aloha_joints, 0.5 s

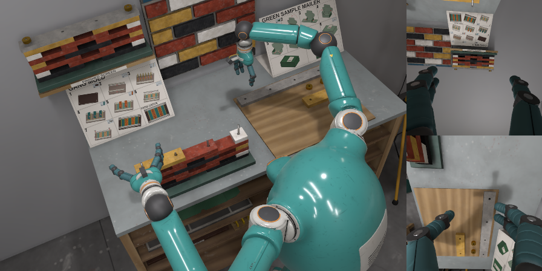R joints 115 69 -94 75 112 -92 48, 538 -322 242, 0 0 -100, 93 -36 0, 73, tips 0 -45 146, 12 44 147, -12 44 146. L joints 93 131 -61 125 -51 26 83, 434 348 460, 88 -41 -24, 42 91 0, 126, tips 0 75 145, 12 -74 147, -12 -74 147. Torso joints 476. Base. Camera -280 718 1421, 48 -44 -76, -75 -65 -10
[1.627, 2.278, -1.071, 2.181, -0.883, 0.446, 1.444, 1.00, 0.000, 0.075, 0.145, 0.012, -0.074, 0.147, -0.012, -0.074, 0.147, 1.999, 1.209, -1.645, 1.302, 1.955, -1.606, 0.844, 0.58, 0.000, -0.045, 0.146, 0.012, 0.044, 0.147, -0.012, 0.044, 0.146, 0.476, 0.000, 0.000, 0.000]

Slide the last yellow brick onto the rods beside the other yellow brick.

[1.627, 2.278, -1.072, 2.181, -0.883, 0.446, 1.442, 1.00, 0.000, 0.075, 0.145, 0.012, -0.074, 0.147, -0.012, -0.074, 0.147, 1.915, 1.485, -1.646, 1.552, 1.901, -1.537, 0.808, 0.58, 0.000, -0.045, 0.146, 0.012, 0.044, 0.147, -0.012, 0.044, 0.147, 0.476, 0.000, 0.000, 0.000]
